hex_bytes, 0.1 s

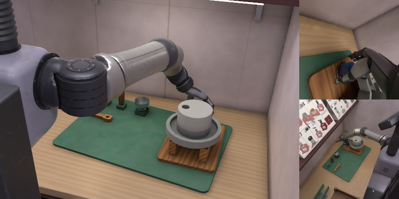R 193 702 1073, 3 98 -20, 99 -1 10, 74, tips 12 -5 105, 17 80 107, 3 84 106, -10 83 102. Base. Camera 764, 1 52 86, 100 -2 0

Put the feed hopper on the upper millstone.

86B7317BF81488A83B13F800800800800800800800800800800800800800800800
